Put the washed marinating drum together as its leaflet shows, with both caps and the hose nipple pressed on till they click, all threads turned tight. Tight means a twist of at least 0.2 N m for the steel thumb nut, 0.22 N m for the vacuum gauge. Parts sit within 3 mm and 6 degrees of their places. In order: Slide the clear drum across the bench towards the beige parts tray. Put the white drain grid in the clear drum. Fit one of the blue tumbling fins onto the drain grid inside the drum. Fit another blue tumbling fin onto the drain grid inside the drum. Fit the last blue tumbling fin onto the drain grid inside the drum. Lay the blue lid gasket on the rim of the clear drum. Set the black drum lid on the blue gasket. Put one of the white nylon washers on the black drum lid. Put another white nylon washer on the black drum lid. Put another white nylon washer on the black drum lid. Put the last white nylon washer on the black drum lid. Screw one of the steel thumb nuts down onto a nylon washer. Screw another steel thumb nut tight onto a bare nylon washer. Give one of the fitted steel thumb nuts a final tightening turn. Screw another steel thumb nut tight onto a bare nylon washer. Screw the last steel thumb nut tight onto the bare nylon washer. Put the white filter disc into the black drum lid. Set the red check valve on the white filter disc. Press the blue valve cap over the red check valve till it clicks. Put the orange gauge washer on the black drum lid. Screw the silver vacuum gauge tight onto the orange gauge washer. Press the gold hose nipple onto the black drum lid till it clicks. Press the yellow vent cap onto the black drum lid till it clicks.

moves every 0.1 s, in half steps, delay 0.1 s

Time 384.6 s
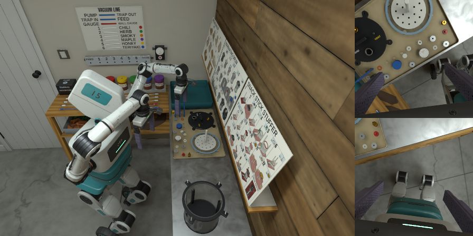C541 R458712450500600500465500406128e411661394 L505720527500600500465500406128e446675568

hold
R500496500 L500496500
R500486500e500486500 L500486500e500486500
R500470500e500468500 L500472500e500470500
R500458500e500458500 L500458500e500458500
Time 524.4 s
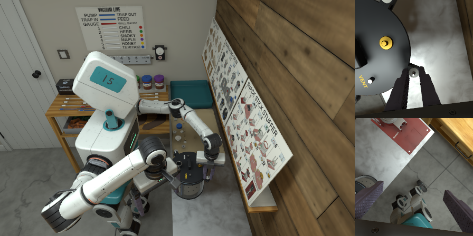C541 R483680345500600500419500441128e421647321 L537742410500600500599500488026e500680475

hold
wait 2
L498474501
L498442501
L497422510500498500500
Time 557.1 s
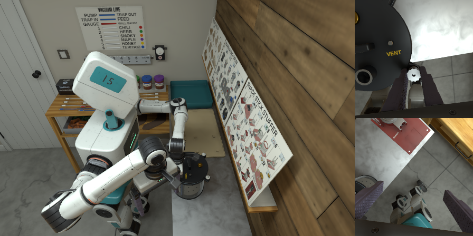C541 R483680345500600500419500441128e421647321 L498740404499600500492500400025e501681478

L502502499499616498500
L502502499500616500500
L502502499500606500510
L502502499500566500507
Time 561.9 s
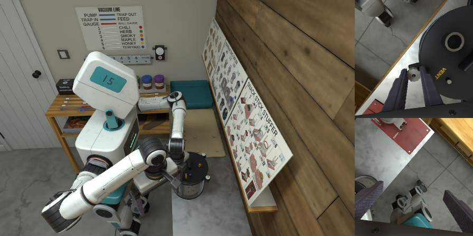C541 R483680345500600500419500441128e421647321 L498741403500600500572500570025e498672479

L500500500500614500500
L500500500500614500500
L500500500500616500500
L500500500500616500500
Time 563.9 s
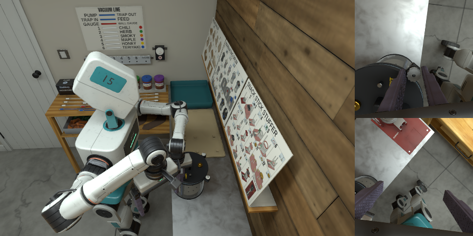C541 R483680345500600500419500441128e421647321 L498741404500600500405500470033e501685478

L500500500500450500500
L500500500500408500500e499488506
L500500500500390500500
L502500499500386500500
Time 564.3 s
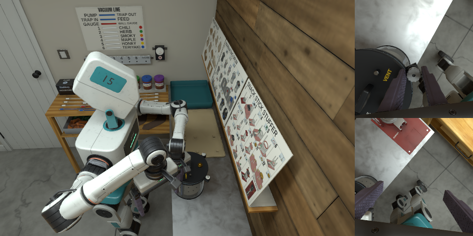C541 R483680345500600500419500441128e421647321 L498741404500600500429500429033e501684478

L500500500500384500500
L500500500500384500500
L500500500500386500500
L500500500500386500500
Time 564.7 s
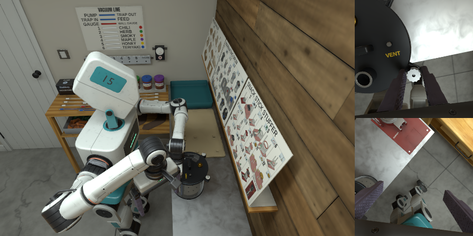C541 R483680345500600500419500441128e421647321 L498741403500600500510500400033e501681478

L500500500500384500500
L500500500500384500500
L500500500500386500500
L500500500500386500500e495478503
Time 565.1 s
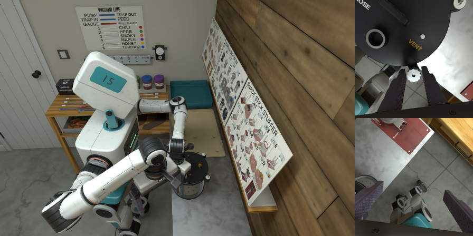C541 R483680345500600500419500441128e421647321 L498741403500600500583500444033e500679478

L500500500499384498500
L500500500499384498500
L500500500500386500500
L500500500498386501500
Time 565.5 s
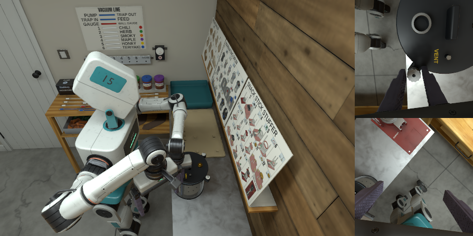C541 R483680345500600500419500441128e421647321 L498741404500600500596500529033e499674479

L500500500500386500500
L500498500500386500500
L500500500500384500500
L500500500500384500500
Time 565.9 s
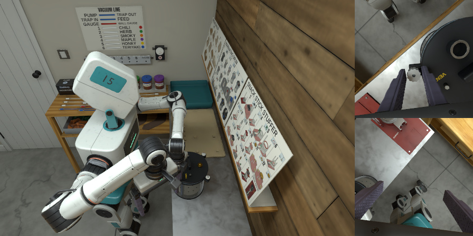C541 R483680345500600500419500441128e421647321 L498741403500600500539500592033e498671479

L500500500500386500500
L500498500500394500487
L500500500500434500500
L500500500500478500500
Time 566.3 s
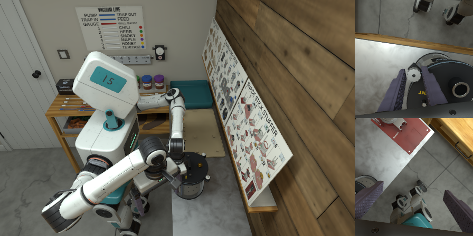C541 R483680345500600500419500441128e421647321 L498741404500600500461500592033e496666478

L500500500
L500500500500500500500
hold
hold
L500500500500500500495
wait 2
L500500500500550500500
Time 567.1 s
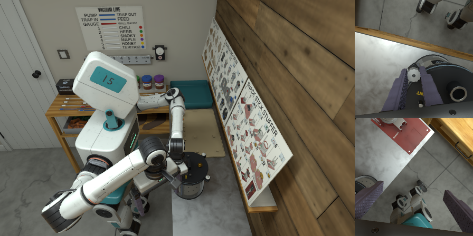C541 R483680345500600500419500441128e421647321 L498741404500600500457500590025e496666478

L500500500500598500500
L500500500500614500500
L500500500500614500500
L500500500500614500500
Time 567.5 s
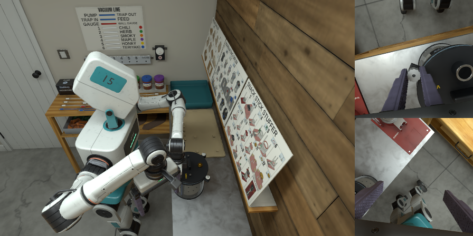C541 R483680345500600500419500441128e421647321 L498741404500600500514500599025e497669479

L500500500500614500500
L500500500500616500500
L500500500500616500500
L500500500500614500500
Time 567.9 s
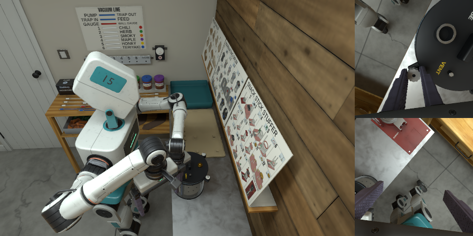C541 R483680345500600500419500441128e421647321 L498741404500600500585500552025e499674479

L500500500500614500500e503510500
L500500500500616500500
L500500500500616500500
L500500500500614500500
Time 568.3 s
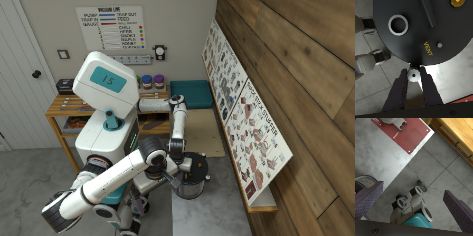C541 R483680345500600500419500441128e421647321 L498741404500600500595500467025e500677479

L500500500500614500500
L500500500500616500500
L500500500500616500500
L500500500500614500500
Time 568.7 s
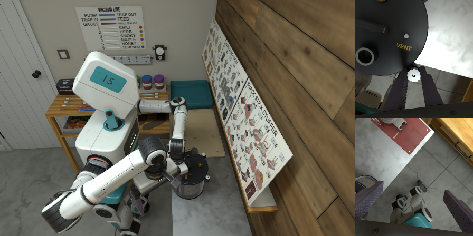C541 R483680345500600500419500441128e421647321 L498741404500600500535500406025e501680478

L500500500500614500500
L500500500500616500500
L500500500500616500500
L500500500500614500500
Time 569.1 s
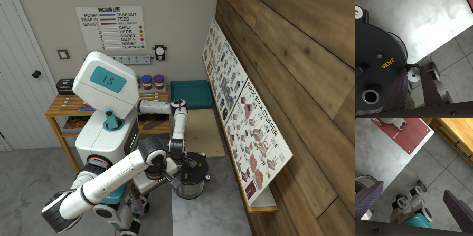C541 R483680345500600500419500441128e421647321 L498741404500600500450500413025e501683478

L500500500500606500500
L500500500500566500500
L500500500500524500500
hold
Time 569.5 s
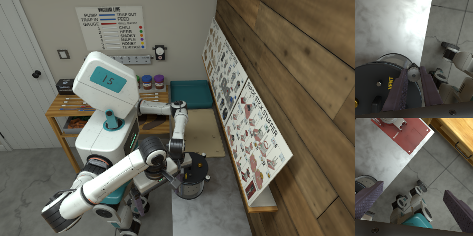C541 R483680345500600500419500441128e421647321 L498741404500600500405500467025e501685478

hold
L500500500500498500510
L500500500500498500508
L500500500500500500500
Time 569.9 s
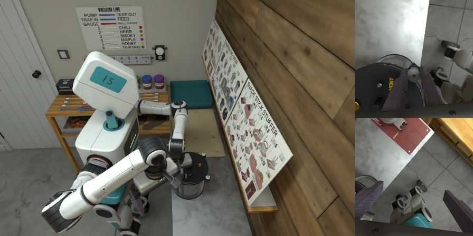C541 R483680345500600500419500441128e421647321 L498741404500600500405500469025e501685478

hold
hold
hold
L500472500
L498442504500498500500
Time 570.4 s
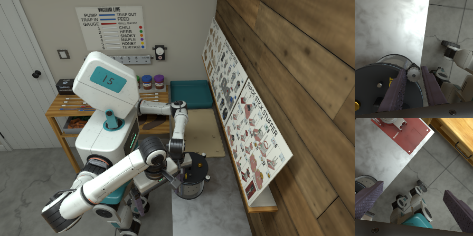C541 R483680345500600500419500441128e421647321 L498741404500600500405500469033e501685478

L493428515500494500500
L485426528500488500503e493448522
L476432549500478500500e495444545
L465442569500470500500e493438566
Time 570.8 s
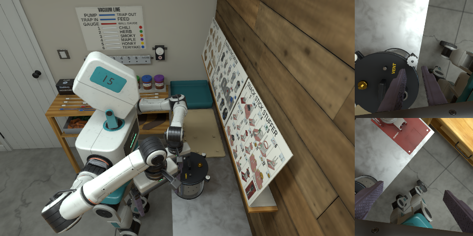C541 R483680345500600500419500441128e421647321 L496725408500600500407500462033e500676480

L463460583501464502500e495450579
L467480592501460502500e498472587
L477506597501458502500
L489526599501456502500
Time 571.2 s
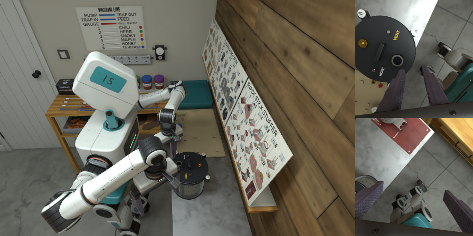C541 R483680345500600500419500441128e421647321 L489718427501600499421500438036e499666497

L498542594502458503500
L503552591502462503500
L508560587501464502500
L512562582501464502500e480532590
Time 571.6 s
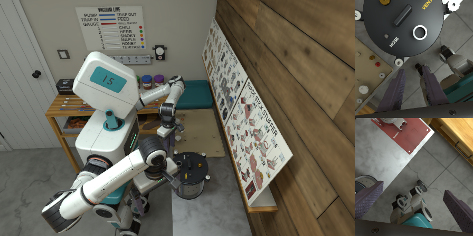C541 R483680345500600500419500441128e421648321 L488727447500600500444500417036e498670518

L513564581501464502500
L515564580501466502500
L515564580503466500500
L513564581502466499500
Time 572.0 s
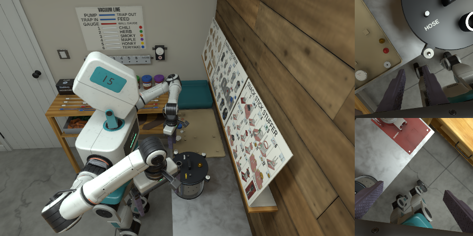C541 R483680345500600500419500441128e421648321 L491741465499600499469499405036e493679538

L512564580500466500500
L512566577500466500500
L513570571502470499500
L511576561502474499500
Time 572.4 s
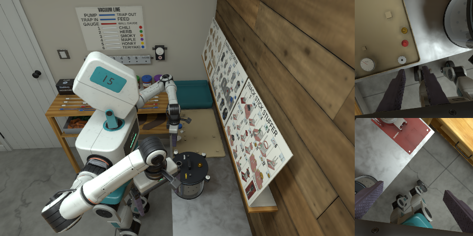C541 R483680345500600500419500441128e421648321 L494756483500600499494499400036e481689555

L506578540502484499500
L503572518500492500500
L502556506
L501538502
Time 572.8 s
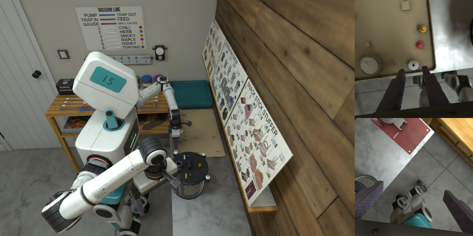C541 R483680345500600500419500441128e421648321 L495773490499600499505499400036e474697562

L502518499
hold
L500500500
hold
L500502500
L500518500
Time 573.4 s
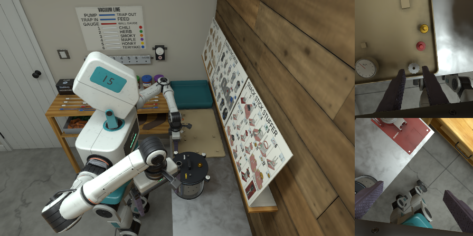C541 R483680345500600500419500441128e421648321 L496776490500600500505500400036e474699562

L500534500
L500538500
L500534500502500499500
L500526500
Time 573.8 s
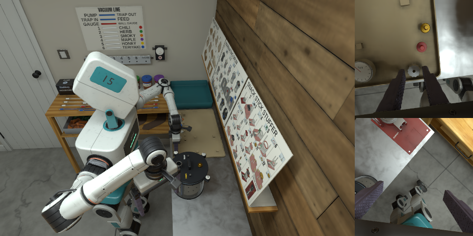C541 R483680345500600500419500441128e421648321 L496782490500600500505500400036e475701561

L500518500
hold
L500502500
hold
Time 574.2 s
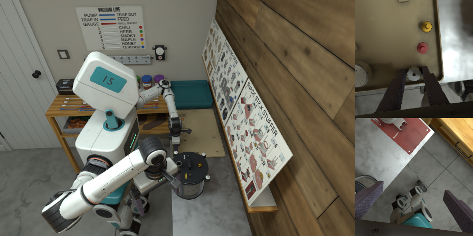C541 R483680345500600500419500441128e421648321 L495787490500600500505500400036e476703560

L500500500500500500464
hold
hold
hold
hold
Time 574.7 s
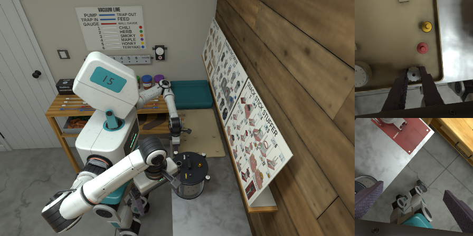C541 R483680345500600500419500441128e421648321 L495787490500600500505500400025e476703560

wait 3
L502470499500498500500
L504442495500492500500
L512428486500476500500e511468495
L523426477500456500500
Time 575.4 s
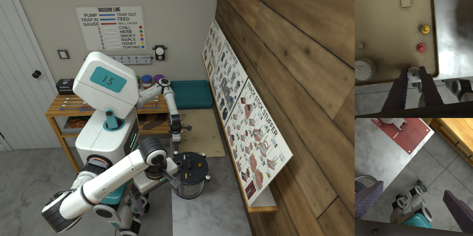C541 R483680345500600500419500441128e421647321 L496778489500600500510500401025e475701561

L529432468501442502500
L532442463500434503500
L535444463500432500500
L535444463499432498500
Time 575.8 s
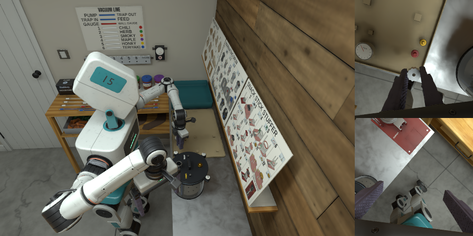C541 R483680345500600500419500441128e421648321 L503764482499600500553501415025e482695555

L534444461499432498500e529470465
L535444463500432500500e528468463
L535444463500432500500e527470459
L532444463500432500500e524470458
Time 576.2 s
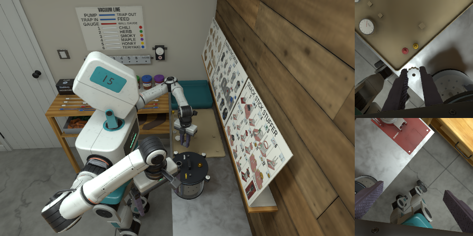C541 R483680345500600500419500441128e421647321 L511751474499600500589501453025e489688547

L533446464499432498500e520468462
L535450463499432498500e518470460
L535454463500432500500e518468456
L535460463500432500500
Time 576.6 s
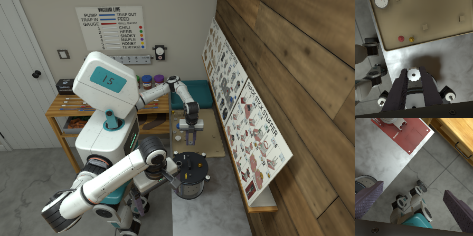C541 R483680345500600500419500441128e421647321 L518739466499600500600501504025e494682538

L535466463500432497500
L533474464500432497500
L533484464500432500500
L535492463499432498500
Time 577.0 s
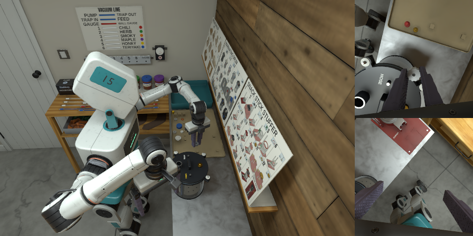C541 R483680345500600500419500441128e421647321 L526733457500600500584500554025e497676527

L532496465499438498500
L526498472499448498500
L519500479499462498500
L512500486500474500500
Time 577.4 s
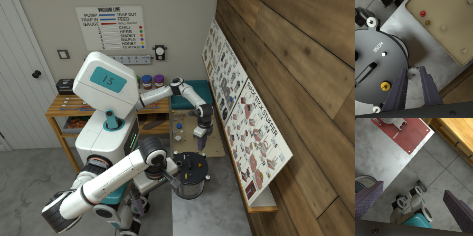C541 R483680345500600500419500441128e421647321 L532732450500600500553500585025e500674518

L507500493500486500500
hold
hold
hold
L505512497
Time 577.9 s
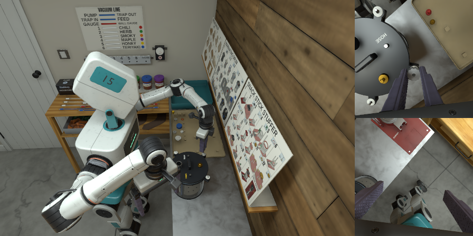C541 R483680345500600500419500441128e421647321 L534732449500600500545500589025e500674516

L513524494
L511526495
L505518497
L500510500
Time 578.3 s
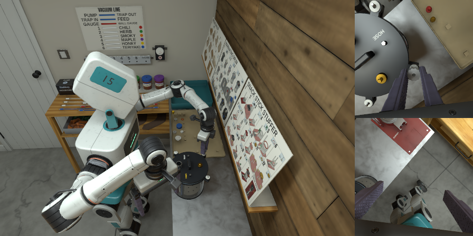C541 R484680345500600500419500441128e421648321 L535736448500600500545500589025e501676515

hold
hold
hold
L500500500
L500504500
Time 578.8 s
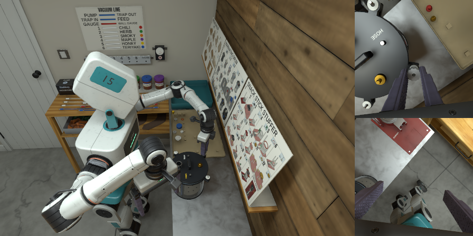C541 R483680345500600500419500441128e421648321 L535737448500600500545500589025e501677515

L500508500
L500510500
L500510500
L500510500
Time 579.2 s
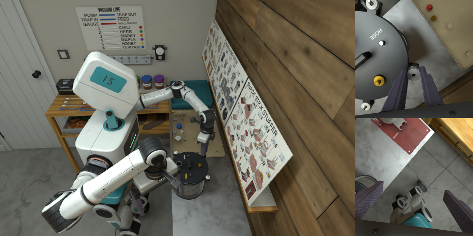C541 R483680345500600500419500441128e421648321 L535739448500600500545500589025e501677515

L500508500
hold
L500500500
hold
hold
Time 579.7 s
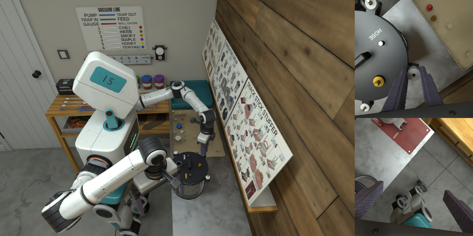C541 R483680345500600500419500441128e421648321 L535739448500600500545500589025e501678515

hold
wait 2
L502500499500550500504
L502500499502600499500
L502500499500614497500
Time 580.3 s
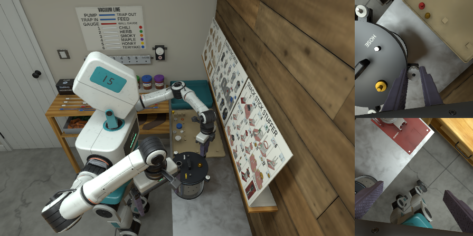C541 R483680345500600500419500441128e421648321 L535739448500600500567500574025e502678515

L500500500500614500500
L500500500500616500500
L502500499500616500500
L502500499500616500500
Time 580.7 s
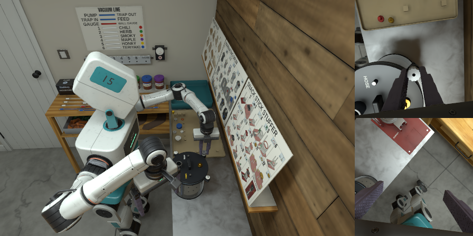C541 R483680345500600500419500441128e421647321 L535739448500600500600500495025e502681515

L502500499499616498500
L502500499500616500500e500504503
L502500499500616500500
L502500499500616500500
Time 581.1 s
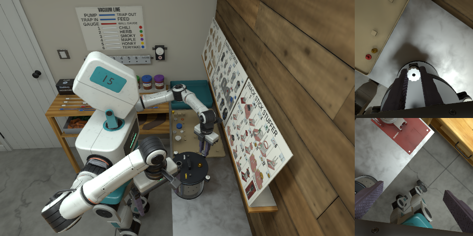C541 R483680345500600500419500441128e421647321 L535739448500600500559500420025e503683515

L502500499500616500500
L502500499499616498500
L502500499500616500500
L502502499500616500500
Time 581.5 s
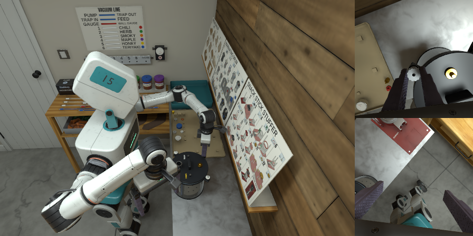C541 R483680345500600500419500441128e421647321 L535739448500600500475500403025e503684515

L502502499500608500510
L502502499500566500508
L502502499499522498500
hold
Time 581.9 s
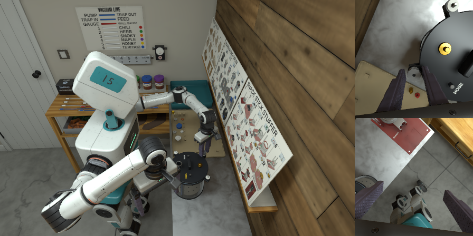C541 R483680345500600500419500441128e421647321 L536740448500600500423500436035e503686514

L498500501500492500500
L498500501500452500500e498490501
L500500500500412500500
L500498500500394500500
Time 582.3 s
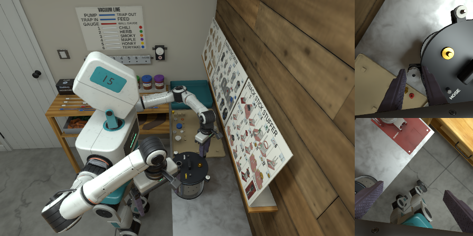C541 R483680345500600500419500441128e421648321 L535740448500600500441500419033e503685515

L500498500498390501500
L500500500498390501500
L500502500500390500500
L500500500500388500500
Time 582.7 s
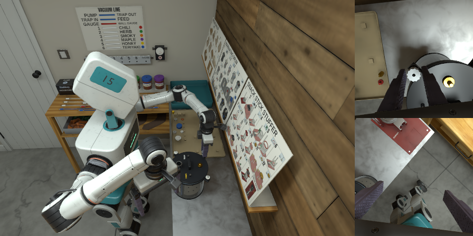C541 R483680345500600500419500441128e421648321 L535740448500600500520500402033e503684515

L500500500500390500500e499488498
L500500500500390500500
L500500500500390500500
L500500500500390500500
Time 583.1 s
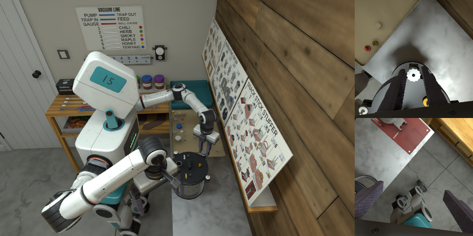C541 R483680345500600500419500441128e421647321 L535740448500600500587500451033e502682515

L500500500500390500500
L500500500499390498500
L500500500499390498500
L500498500500390500500e496484501
